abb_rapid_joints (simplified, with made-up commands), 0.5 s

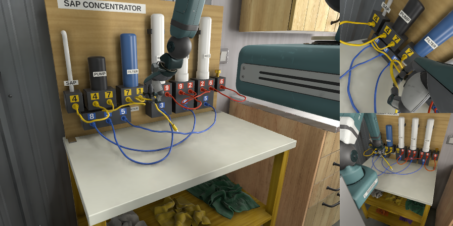R joints -13 47 115 -19 5, 577 133 173, -1 5 -100, 99 15 0, 0, tips 18 35 107, 20 52 108, 7 45 63. Torso joints 877. Camera -136 478 404, 82 -48 -32, -51 -86 1
MoveAbsJ [-12.5,46.7,115.3,-19.2,5.0], v10, fine, tool0;
g_MoveTo 0.0;
Set_thumb [17.5,35.3,106.7];
Set_index [19.9,52.2,108.0];
Set_middle [6.7,44.7,63.1];
Set_torso [876.8];

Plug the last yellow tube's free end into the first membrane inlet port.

MoveAbsJ [-11.7,42.2,118.5,-18.0,4.8], v60, fine, tool0;
g_MoveTo 0.4;
Set_thumb [18.3,42.5,103.2];
Set_index [20.8,46.1,104.6];
Set_middle [6.7,44.6,63.2];
